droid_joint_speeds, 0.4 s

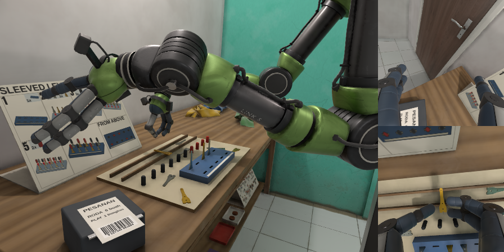R joints -17 25 75 37 -83 107, 608 12 79, 6 1 -100, 0 -100 -1, 19, tips 0 -19 130, 12 17 130, -12 18 131. L joints 36 -12 128 46 -48 85, 510 474 260, 65 57 -50, 75 -58 32, 126, tips 0 75 145, 12 -74 147, -12 -74 147. Torso joints 647. Base. Camera 109 739 364, 44 -86 -27, -88 -47 4

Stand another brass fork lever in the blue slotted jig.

[0.01, 0.05, -0.14, 0.01, 0.01, -0.02, 0.85, 0.000, 0.000, 0.000, 0.000, 0.000, 0.000, 0.000, 0.000, 0.000, 0.00, 0.00, 0.00, 0.00, 0.00, 0.00, 0.00, 0.000, 0.000, 0.000, 0.000, 0.000, 0.000, 0.000, 0.000, 0.000, 0.000, 0.000, 0.000, 0.000]
